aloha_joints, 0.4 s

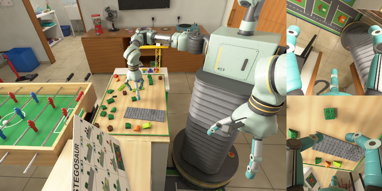R joints 83 87 -86 120 -126 107 69, 325 -455 131, -1 0 -100, -35 94 0, 105, tips 0 -34 147, 29 17 147, -98 56 127. L joints 111 26 -98 81 -110 117 -74, 530 137 305, 0 0 -100, 0 -100 0, 142, tips 0 82 147, 71 -41 147, -71 -41 147. Torso joints 336. Base. Camera 894 92 708, -59 -51 -62, -62 78 -5
[1.945, 0.452, -1.705, 1.418, -1.920, 2.036, -1.294, 1.00, 0.000, 0.082, 0.147, 0.071, -0.041, 0.147, -0.071, -0.041, 0.147, 1.446, 1.518, -1.497, 2.099, -2.191, 1.873, 1.201, 0.74, 0.000, -0.034, 0.147, 0.029, 0.017, 0.147, -0.098, 0.056, 0.127, 0.336, 0.000, 0.000, 0.000]

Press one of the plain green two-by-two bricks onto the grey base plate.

[1.944, 0.453, -1.705, 1.416, -1.920, 2.036, -1.296, 1.00, 0.000, 0.082, 0.147, 0.071, -0.041, 0.147, -0.071, -0.041, 0.147, 1.344, 1.574, -1.568, 2.035, -2.171, 1.650, 1.120, 0.74, 0.000, -0.034, 0.147, 0.029, 0.017, 0.147, -0.098, 0.056, 0.127, 0.336, 0.000, 0.000, 0.000]
